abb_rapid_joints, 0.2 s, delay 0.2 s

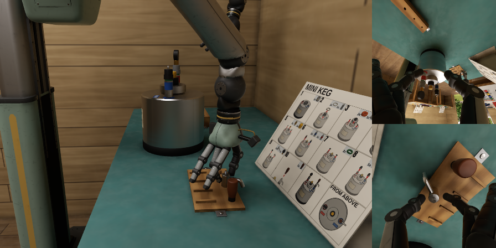R joints 77 41 -121 80 -49 -3 -91, 513 -319 43, -1 1 -100, -76 -65 0, 36, tips 0 -27 144, 23 103 129, 0 26 146, -23 102 129. L joints 110 22 -142 58 -66 64 -101, 605 253 346, -31 -32 -89, 71 -70 0, 42, tips 0 31 145, 23 -102 129, 0 -29 147, -23 -101 131. Torso joints 827. Base. Camera 355 -1030 388, 7 96 -28, 100 -7 0
T_ROB_R: MoveAbsJ [76.5,41.3,-121.0,79.7,-48.9,-3.0,-90.8], vmax, fine, tool0;
T_ROB_R: g_MoveTo 35.6;
T_ROB_R: Set_thumb [0.0,-27.2,144.4];
T_ROB_R: Set_index [23.0,103.0,128.7];
T_ROB_R: Set_middle [0.0,26.1,146.2];
T_ROB_R: Set_ring [-23.0,102.2,128.9];
T_ROB_L: MoveAbsJ [109.6,21.6,-142.0,57.6,-65.7,64.5,-101.3], vmax, fine, tool0;
T_ROB_L: g_MoveTo 42.2;
T_ROB_L: Set_thumb [0.0,30.6,144.8];
T_ROB_L: Set_index [23.0,-102.4,129.1];
T_ROB_L: Set_middle [0.0,-29.3,146.6];
T_ROB_L: Set_ring [-23.0,-100.7,130.9];
Set_torso [827.1];
Set_base [0.0,0.0,0.0];

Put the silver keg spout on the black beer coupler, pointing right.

T_ROB_R: MoveAbsJ [76.5,41.3,-121.0,79.7,-48.8,-3.0,-90.7], vmax, fine, tool0;
T_ROB_R: g_MoveTo 25.9;
T_ROB_R: Set_thumb [0.0,-22.0,144.4];
T_ROB_R: Set_index [23.0,102.4,128.9];
T_ROB_R: Set_middle [0.0,20.3,146.2];
T_ROB_R: Set_ring [-23.0,102.3,128.8];
T_ROB_L: MoveAbsJ [109.6,21.6,-142.0,57.6,-65.7,64.6,-101.3], vmax, fine, tool0;
T_ROB_L: g_MoveTo 42.6;
T_ROB_L: Set_thumb [0.0,31.5,144.8];
T_ROB_L: Set_index [23.0,-102.4,129.0];
T_ROB_L: Set_ring [-23.0,-102.9,128.9];
Set_base [-0.1,-0.1,0.0];
